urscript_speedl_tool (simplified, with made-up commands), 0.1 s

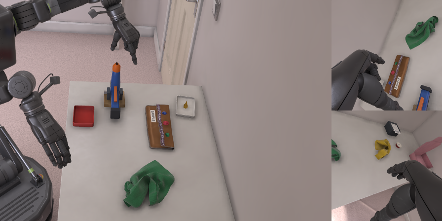R -204 1014 916, 0 100 0, 78 0 -63, 96, tips 15 -12 123, 21 106 124, 4 106 125, -13 107 122, -28 104 102. L -31 991 1407, 0 100 0, -78 0 63, 72, tips 15 12 123, 15 -105 124, 6 -44 75, -10 -39 69, -21 -38 62. Base. Camera 1316, 9 66 74, 99 -13 0

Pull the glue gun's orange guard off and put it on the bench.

right: speedl(in_tool([0.000, 0.000, 0.000, 0.00, 0.00, 0.00]), a=5)
right: rq_move(0)
right: set_thumb([0.000, 0.000, 0.000])
right: set_index([0.000, 0.000, 0.000])
right: set_middle([0.000, 0.000, 0.000])
right: set_ring([0.000, 0.000, 0.000])
right: set_little([0.000, 0.000, 0.000])
left: speedl(in_tool([0.000, 0.000, 0.000, 0.00, 0.00, 0.00]), a=5)
left: rq_move(65)
left: set_thumb([0.000, 0.000, 0.000])
left: set_index([0.001, 0.021, 0.002])
left: set_middle([0.000, 0.000, 0.000])
left: set_ring([0.003, -0.010, -0.002])
left: set_little([-0.002, -0.011, -0.012])
set_base([0.000, 0.000, 0.00])
